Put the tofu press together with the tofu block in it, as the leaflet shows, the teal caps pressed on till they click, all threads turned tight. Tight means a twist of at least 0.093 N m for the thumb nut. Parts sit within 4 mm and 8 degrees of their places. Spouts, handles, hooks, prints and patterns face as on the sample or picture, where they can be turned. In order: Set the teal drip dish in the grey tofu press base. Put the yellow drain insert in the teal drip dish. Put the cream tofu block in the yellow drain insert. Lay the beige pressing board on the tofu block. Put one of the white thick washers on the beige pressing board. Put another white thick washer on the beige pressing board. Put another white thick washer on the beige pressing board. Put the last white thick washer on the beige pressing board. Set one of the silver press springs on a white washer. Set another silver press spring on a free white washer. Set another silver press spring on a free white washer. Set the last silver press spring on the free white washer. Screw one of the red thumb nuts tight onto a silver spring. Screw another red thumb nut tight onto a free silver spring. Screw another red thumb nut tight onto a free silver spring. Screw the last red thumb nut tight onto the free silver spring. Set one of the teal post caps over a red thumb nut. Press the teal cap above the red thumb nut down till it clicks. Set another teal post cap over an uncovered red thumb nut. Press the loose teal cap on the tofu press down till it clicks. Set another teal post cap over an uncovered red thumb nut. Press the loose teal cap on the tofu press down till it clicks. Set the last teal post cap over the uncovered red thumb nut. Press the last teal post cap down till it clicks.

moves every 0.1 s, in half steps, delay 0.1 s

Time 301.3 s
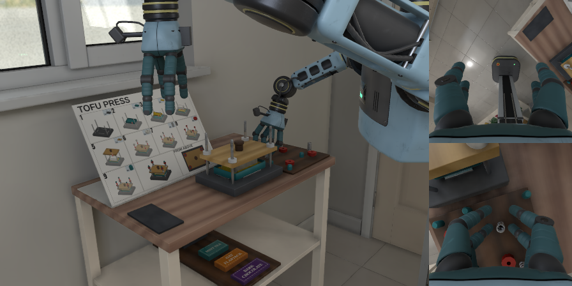C518 R539615571465592482454500589027t519479631i519522631m481522631r481479631e621529553 L478539423500600500511500599112t519566631i519434631m481434631r481566631e519496359

Rt500505500i500495500m500496500r500505500
hold
R500498498t500505500i500495500m500496500r500505500
Rt500505500i500495500m500496500r500505500
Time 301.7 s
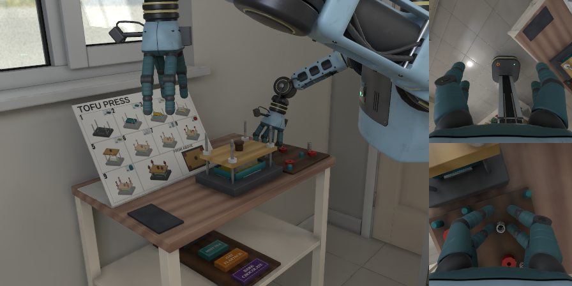C518 R540616571465592482454500589019t519483631i519518631m481519631r481482631e621529554 L478539423500600500511500599112t519566631i519434631m481434631r481566631e519496359

Rt500505500i500495500m500496500r500505500
Rt500505500i500495500m500496500r500505500
Rt500505500i500495500m500496500r500505500
Rt500505500i500495500m500501500r500500499
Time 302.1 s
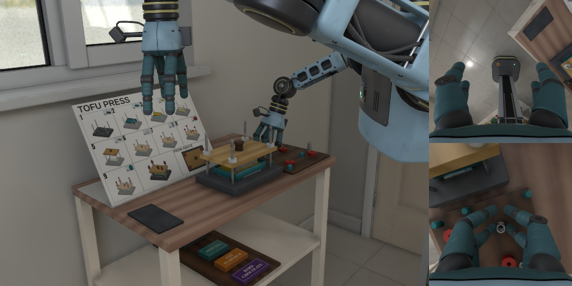C518 R539615571465592482454500589008t519489631i519513631m481516631r481486632e621529554 L478539423500600500511500599112t519566631i519434631m481434631r481566631e519496359

Rt500505500i500495500m500501500r500500499
Rt500505500i500495500
Rt500501500i500499500m500498500r500502500
Rt500503498i500495497m500493498r500507498
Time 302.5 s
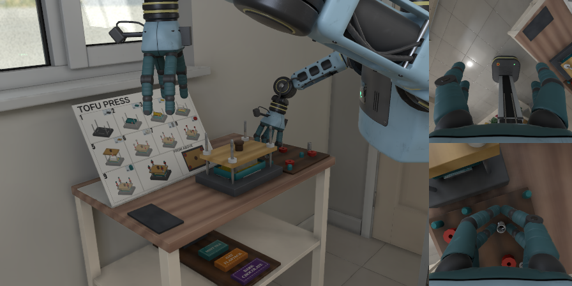C518 R539616571465592482454500589000t519494631i519508632m481517631r481486631e621529554 L478539423500600500511500599112t519566631i519434631m481434631r481566631e519496359

Ri500494497m500492498r500508498
R502488498t500504498i500493497m500491497r500508497
R502476498t500503499i500495498m500494498r500506498
R501452494500498500500m500494498
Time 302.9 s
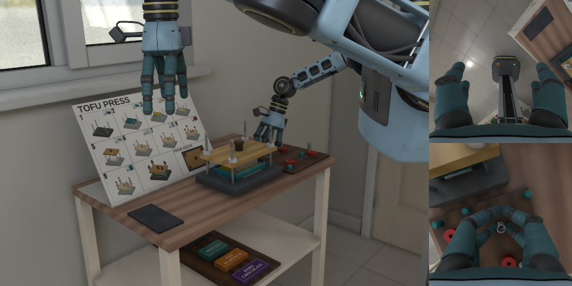C518 R539615571465592482454500589000t519494630i519507631m481515631r481488631e621529554 L478539423500600500511500599112t519566631i519434631m481434631r481566631e519496359

R502428488500494500500e522498489
R502404472500488500500e531498484
R502388458500482500500
R502378446500480500500
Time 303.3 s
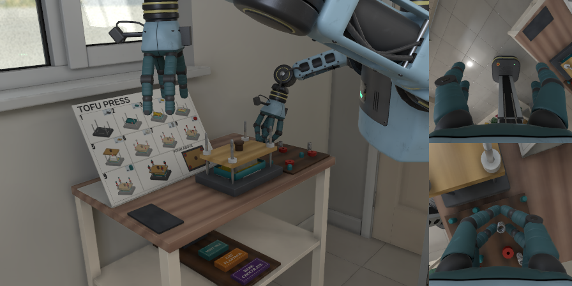C518 R539603569466592481451500587000t519494631i519507631m481515631r481487631e625528552 L478539423500600500511500599112t519566631i519434631m481434631r481566631e519496359

R503376436500478500500t500502499i500496498
R504378430500478500500e522496487
R503382424498476500500e515500492
R503394413498476500500e507502497
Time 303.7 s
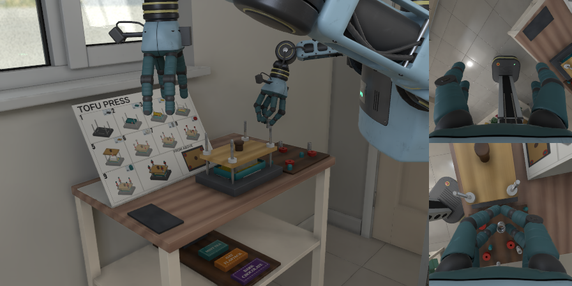C518 R540584559468592478441499581000t519494631i519507630m481515631r481487631e630526549 L478539423500600500511500599112t519566631i519434631m481434631r481566631e519496359

R504410404498476500500e500500500
R504448402498480500500e502500498
R503482410498482500500i500497499
R503508436
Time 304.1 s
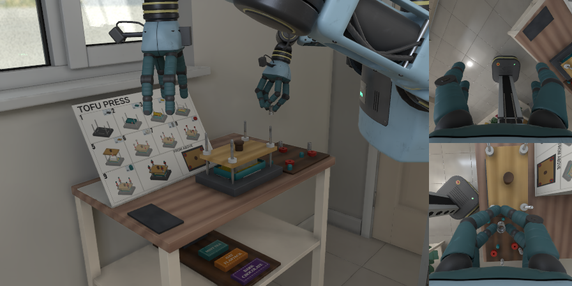C518 R540571544471592474432499573000t519494631i519507630m481515631r481487631e631526548 L478539423500600500511500599112t519566631i519434631m481434631r481566631e519496359

R502520462498490500500
R503518482
R503514492
hold
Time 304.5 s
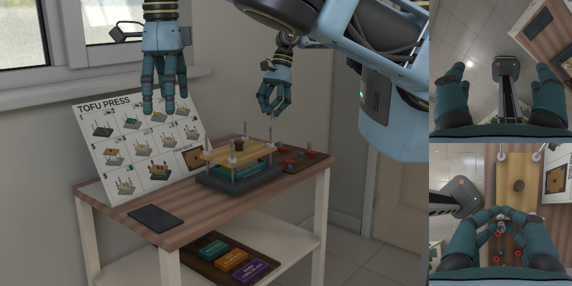C518 R540574538473592472428500569000t519494631i519507631m481515631r481487631e631526548 L478539423500600500511500599112t519566631i519434631m481434631r481566631e519496359

hold
hold
R500500498
hold
hold
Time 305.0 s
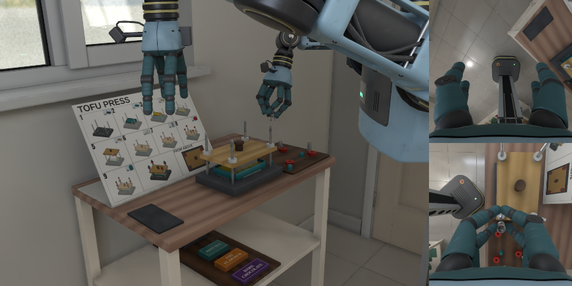C518 R540574538473592472428500569000t519494631i519507631m481515631r481487631e631526548 L478539423500600500511500599112t519566631i519434631m481434631r481566631e519496359

hold
R497500492
R492502485
R490506484
R492510487
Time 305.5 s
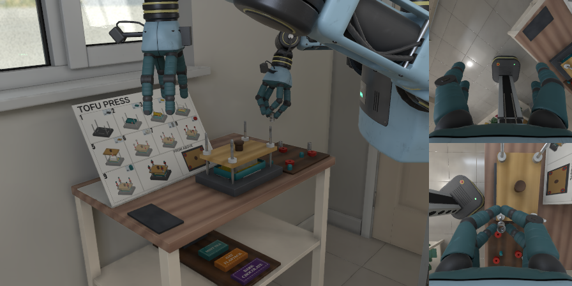C518 R539575537473592472428500569000t519494631i519507631m481515631r481487631e631526548 L478539423500600500511500599112t519566631i519434631m481434631r481566631e519496359

R495510493
R499510496
R502510498
R502514498
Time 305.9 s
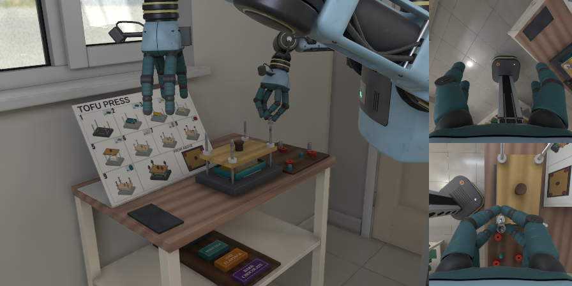C518 R538577536473592472428500569000t519494631i519507631m481515631r481487631e630526549 L478539423500600500511500599112t519566631i519434631m481434631r481566631e519496359

R502522498
R503532496
R503544496
R502552498e495504503
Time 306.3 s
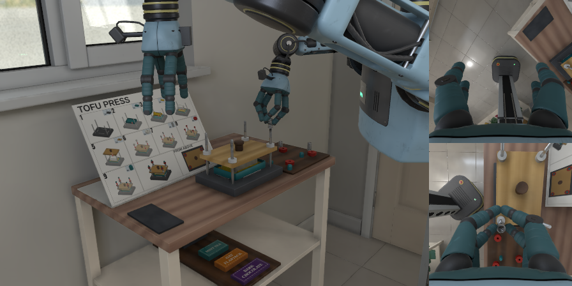C518 R538580536473592472428500569000t519494631i519507631m481515631r481487631e630525549 L478539423500600500511500599112t519566631i519434631m481434631r481566631e519496359

R502552498
R502546498
R502534498
R502522498
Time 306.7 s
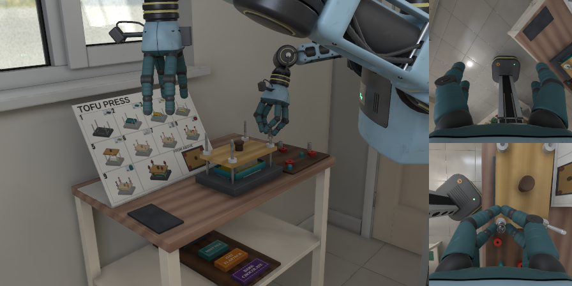C518 R538588536473592472428500569000t519494631i519507631m481515631r481487631e629526549 L478539423500600500511500599112t519566631i519434631m481434631r481566631e519497360

R502512498
hold
Rt500497500i500501499m500497499r500502499
Rt500490500i500509500m500502499r500496499
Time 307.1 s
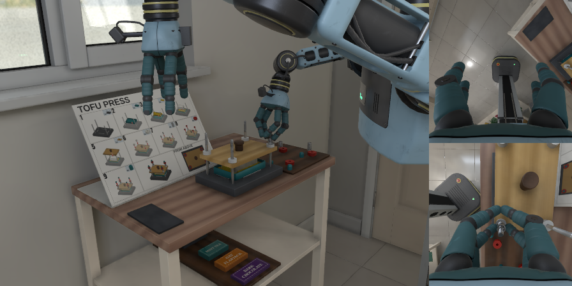C518 R538592536473592472428500569000t519494631i519507631m481515631r481487631e628526550 L478539423500600500511500599112t519566631i519434631m481434631r481566631e519497360

Rt500485501i500514501m500505500r500492500
Rm500506500r500493500
Rt500493500
Rt500498500i500503500m500502500
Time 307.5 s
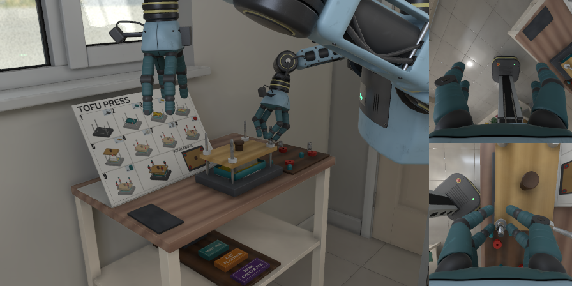C518 R538592536473592472428500569021t519481631i519518631m481519631r481481631e628526550 L478539423500600500511500599112t519566631i519434631m481434631r481566631e519497360

hold
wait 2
R502488498
R502474498
R500448498
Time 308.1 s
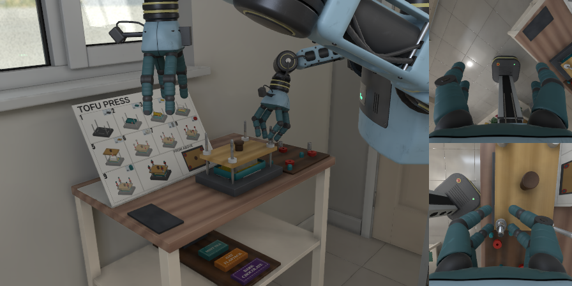C518 R538591536473592472428500569026t519479631i519521631m481521631r481479631e628526550 L478539423500600500511500599112t519566631i519434631m481434631r481566631e519497360

R504426501500502500500t500499500i500501500m500501500r500499500
R521418521500510500500e527506484
R542422547500520500500e547510468
R562446574500528500500
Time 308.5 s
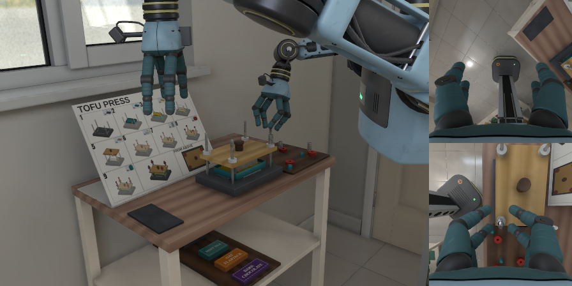C518 R539582537473592472429500570027t519478631i519522631m481521631r481479631e630525548 L478539423500600500511500599112t519566631i519434631m481434631r481566631e519497360

R578476590500534500500
R585508599500536500500
R586532602500536500500
R583550597500536498500e541508455 Le500500502
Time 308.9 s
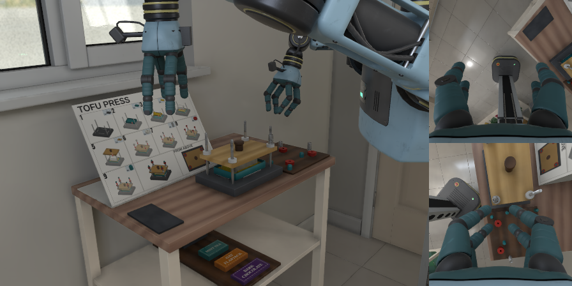C518 R549576550468592477442500581028t519478631i519522631m481522631r481478631e640526540 L478539423500600500511500599112t519566631i519434631m481434631r481566631e519496359

R579564594502536498500e532512464 Le500500500
R578574590502536498500e522512473
R576582588502536498500e515514478 Le498506502
R574586586502538498500e510518485
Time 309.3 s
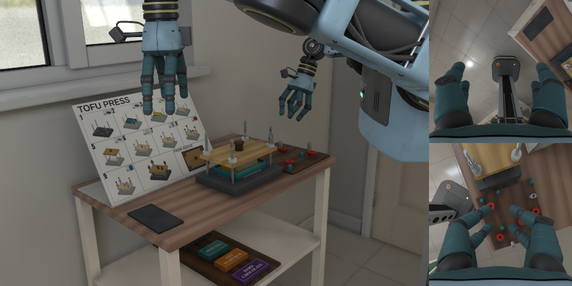C518 R562585566464592484459500591028t519478631i519522631m481522631r481478631e646528534 L478539423500600500511500599112t519566631i519434631m481434631r481566631e519496359

R571586583502536498500e505524491
R564580574502534498500e498522500
R557570565502530498500
R543552549502522498500
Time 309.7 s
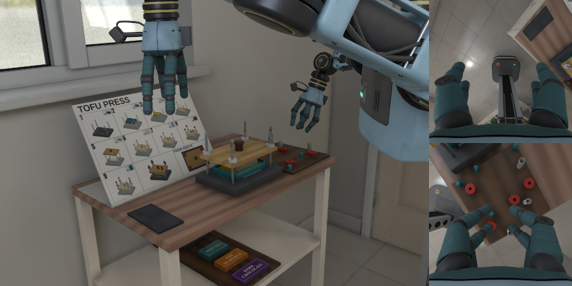C518 R573599580462592491478501598028t519478631i519522631m481522631r481478631e647531532 L478539423500600500511500599112t519566631i519434631m481434631r481566631e519496359

R530534533502514500500
R518518517502508500500
R509508507
hold
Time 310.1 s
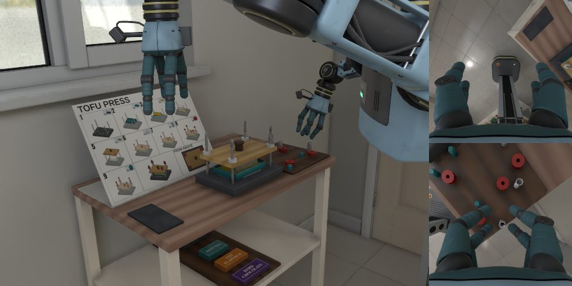C518 R579606587461592495488500599028t519478631i519522631m481522631r481478631e647534532 L478539423500600500511500599112t519566631i519434631m481434631r481566631e519497359

hold
hold
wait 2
R500508498
R500518498e492494511
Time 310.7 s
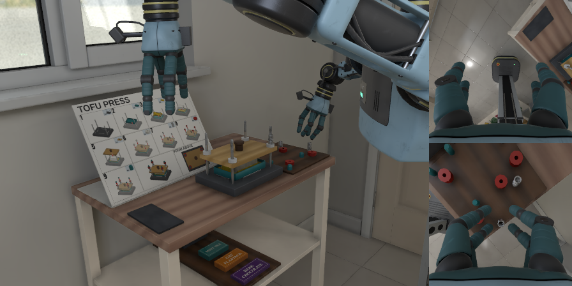C518 R579607587461592496489500599028t519478631i519522631m481522631r481478631e647534532 L478539423500600500511500599112t519566631i519434631m481434631r481566631e519497359

R500532500e490492515
R500542500e487496516
R502542498
R502532498
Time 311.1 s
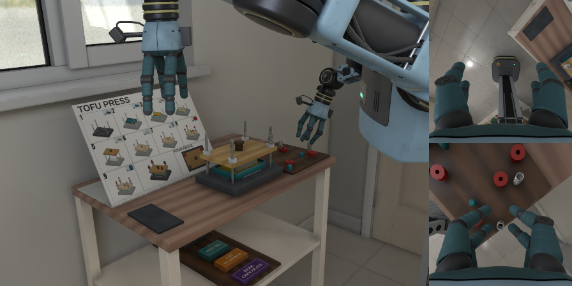C518 R579612588461592496489500599028t519478631i519522631m481522631r481478631e645533534 L478539423500600500511500599112t519566631i519434631m481434631r481566631e519497359

R502518498
hold
hold
Rt500506500i500494500m500495500r500505500
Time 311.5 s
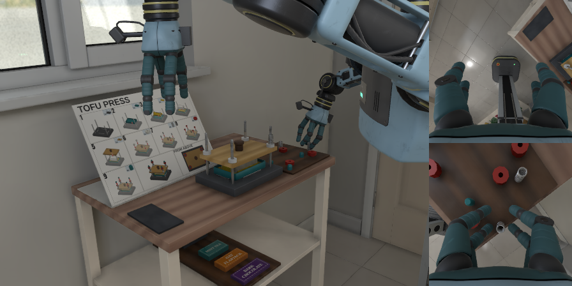C518 R579615588461592496489500599028t519478631i519522631m481522631r481478631e645534535 L478539423500600500511500599112t519566631i519434631m481434631r481566631e519497359

hold
Rt500506500i500494500m500495500r500505500
R502500498t500506500i500494500m500495500r500505500
Rt500506500i500494500m500495500r500505500
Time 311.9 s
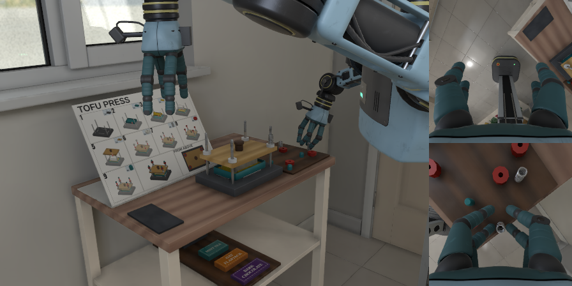C518 R579615588461592496489500599016t519484631i519516631m481517631r481483631e645534535 L478539423500600500511500599112t519566631i519434631m481434631r481566631e519497359

Rt500506500i500494500m500495500r500505500
Rt500506500i500494500m500499500r500501500
Rt500506500i500494500
Rt500505499i500494499
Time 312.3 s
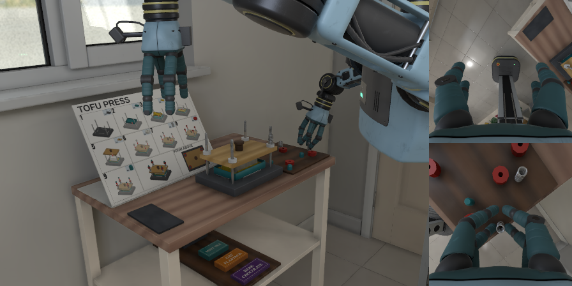C518 R579616588461592496489500599001t519492632i519509631m481515632r481485632e645534535 L478539423500600500511500599112t519566631i519434631m481434631r481566631e519497359

Rt500502498i500496498m500494498r500507498
R500496498t500503498i500495497m500491497r500509497
R501488496t500502499i500497498m500493498r500507498
R501476496500502500500t500502499
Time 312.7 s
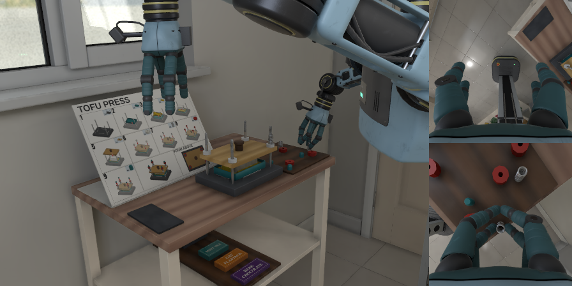C518 R579615588461592496489500599000t519494631i519507631m481514631r481486631e645534535 L478539423500600500511500599112t519566631i519434631m481434631r481566631e519497359

R495454493500508500500
R483436489500514500500
R461422476500526500500
R437420462500538500500e500430500
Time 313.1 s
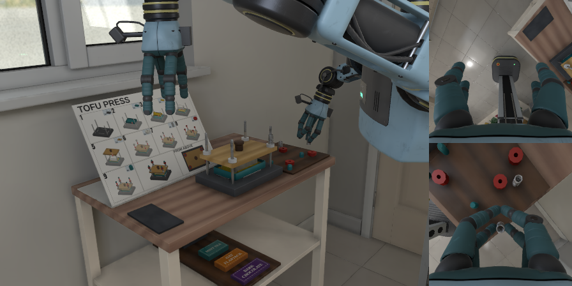C518 R577608587461592498494500600000t519494630i519507631m481514631r481486632e646531534 L478539423500600500511500599112t519566631i519434631m481434631r481566631e519497359

R418422452500546500500
R407428444500548502500
R401432443500548502500
R400434441500548502500e465462529
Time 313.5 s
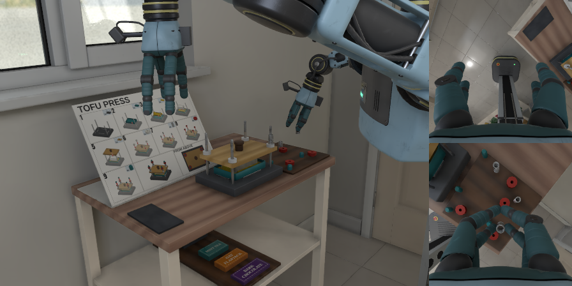C518 R564596580462592508518499598000t519494630i519507631m481514631r481486632e645520535 L478539423500600500511500599112t519566631i519434631m481434631r481566631e519497359

R400436441500550502500e460478537
R400436441500550502500
R401434443499552504500
R401436443500550502500
